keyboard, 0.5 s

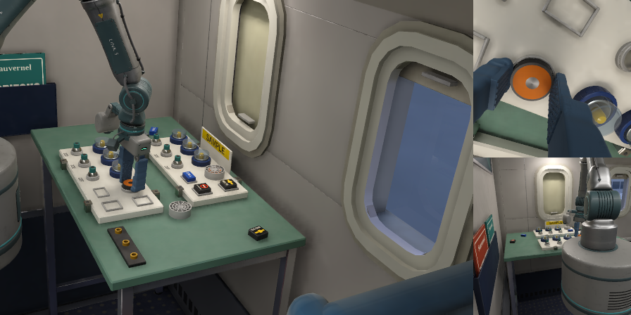R -230 712 1380, -9 99 8, -67 -12 73, 44. Base. Camera 755, 4 41 91, 100 -9 0

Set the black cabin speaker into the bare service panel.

> f1 z15
